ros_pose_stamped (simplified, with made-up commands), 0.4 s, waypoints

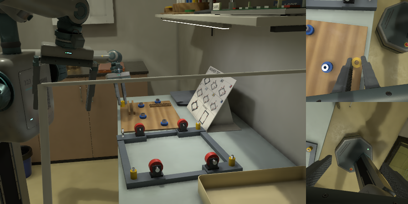R 334 -223 356, -20 0 -98, -85 -50 18, 128. L 285 558 122, 20 -31 -93, -85 -53 0, 22. Base. Camera 710 -953 594, -16 94 -29, 99 16 -3
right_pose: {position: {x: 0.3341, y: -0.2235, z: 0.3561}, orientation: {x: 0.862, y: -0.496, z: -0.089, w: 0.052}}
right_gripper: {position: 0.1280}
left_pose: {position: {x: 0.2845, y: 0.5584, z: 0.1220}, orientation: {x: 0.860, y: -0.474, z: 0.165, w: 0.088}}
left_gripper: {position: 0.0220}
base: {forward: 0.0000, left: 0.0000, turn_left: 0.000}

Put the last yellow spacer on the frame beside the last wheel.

right_pose: {position: {x: 0.3339, y: -0.2236, z: 0.3559}, orientation: {x: 0.862, y: -0.496, z: -0.089, w: 0.051}}
left_pose: {position: {x: 0.3122, y: 0.4412, z: 0.1215}, orientation: {x: 0.672, y: -0.715, z: 0.129, w: 0.141}}
left_gripper: {position: 0.0001}
base: {forward: 0.0001, left: 0.0000, turn_left: 0.000}
